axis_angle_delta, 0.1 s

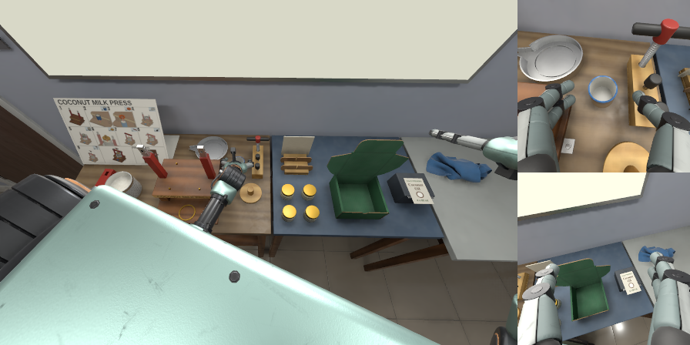R 599 -300 441, 80 14 -58, 17 -98 0, 126, tips 0 -75 146, 12 74 147, -12 74 147. L 523 309 88, 67 32 -67, 43 -90 0, 84, tips 0 51 146, 12 -50 147, -12 -50 147. Base. Camera 116 27 798, 48 21 -85, 41 -91 0

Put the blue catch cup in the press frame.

right position: 0.0 0.0 0.0; index: 0.0 0.0 0.0; middle: 0.0 0.0 0.0
left position: 0.3 0.2 -0.7; rotation: 0.42 -0.13 0.90 0.3; gripper: 8.4; thumb: 0.0 0.0 0.0; index: 0.0 0.0 0.0; middle: 0.0 0.0 0.0
base: 0.0 0.0 0.0
